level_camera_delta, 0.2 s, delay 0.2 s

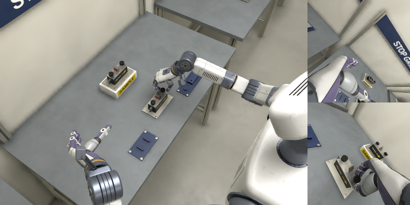R 42 1093 854, 1 100 1, -99 1 10, 28, tips 15 25 124, 24 68 125, 6 68 125, -10 41 66, -22 39 59. L -190 732 413, 15 25 96, 92 -39 -4, 96, tips 15 12 123, 21 -106 124, 4 -106 125, -13 -107 122, -28 -104 102. Camera 1175, 0 82 58, 100 0 0

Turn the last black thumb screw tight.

R499500502498402500499t499501500i500499500m500500500r500500500l500500500 L500500500
